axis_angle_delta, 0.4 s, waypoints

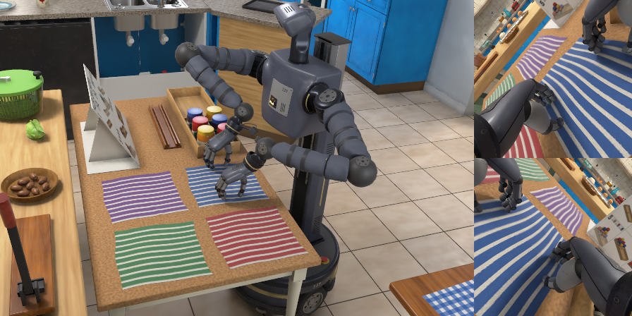R 394 16 19, 0 0 -100, 100 -5 0, 40, tips 15 20 124, 21 74 125, 4 74 125, -12 75 122, -28 77 109. L 449 191 18, 0 0 -100, -84 54 0, 40, tips 15 -19 125, 21 -74 125, 4 -74 125, -12 -75 122, -27 -77 109. Base. Camera 1258 1371 1035, -49 -70 -52, -84 54 5

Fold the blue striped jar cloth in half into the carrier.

right position: -0.1 0.0 -0.2; gripper: 4.0; thumb: 0.0 0.0 0.0; index: 0.0 0.0 0.0; middle: 0.0 0.0 0.0; ring: 0.0 0.0 0.0; little: 0.0 0.0 0.0
left position: 0.1 0.0 -0.2; gripper: 3.9; thumb: 0.0 0.0 0.0; index: 0.0 0.0 0.0; middle: 0.0 0.0 0.0; ring: 0.0 0.0 0.0; little: 0.0 0.0 0.0
base: 0.0 0.0 0.0
